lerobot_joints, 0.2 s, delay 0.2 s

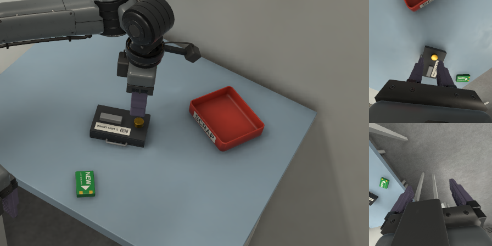R joints 17 -6 -53 93 30 -110 24, 386 69 148, 0 0 -100, 0 -100 0, 94. L joints 9 -8 57 101 -53 -105 -148, 337 470 82, 0 0 -100, 61 -79 0, 34. Torso joints 548. Base. Camera 835 -160 975, -34 56 -76, 75 64 13
{"right_j1.pos": 16.9, "right_j2.pos": -5.8, "right_j3.pos": -52.8, "right_j4.pos": 92.6, "right_j5.pos": 30.2, "right_j6.pos": -110.0, "right_j7.pos": 23.6, "right_grip.pos": 100, "left_j1.pos": 8.6, "left_j2.pos": -8.1, "left_j3.pos": 57.1, "left_j4.pos": 101.1, "left_j5.pos": -52.6, "left_j6.pos": -104.6, "left_j7.pos": -147.6, "left_grip.pos": 37, "t1.pos": 548.0, "forward.pos": 0.0, "left.pos": 0.0, "turn_left.pos": 0.0}

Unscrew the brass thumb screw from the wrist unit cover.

{"right_j1.pos": 16.9, "right_j2.pos": -5.8, "right_j3.pos": -52.8, "right_j4.pos": 92.6, "right_j5.pos": 30.2, "right_j6.pos": -110.0, "right_j7.pos": 23.6, "right_grip.pos": 100, "left_j1.pos": 10.0, "left_j2.pos": -7.0, "left_j3.pos": 58.7, "left_j4.pos": 97.4, "left_j5.pos": -61.7, "left_j6.pos": -103.9, "left_j7.pos": -165.1, "left_grip.pos": 36, "t1.pos": 548.0, "forward.pos": 0.0, "left.pos": 0.0, "turn_left.pos": 0.0}
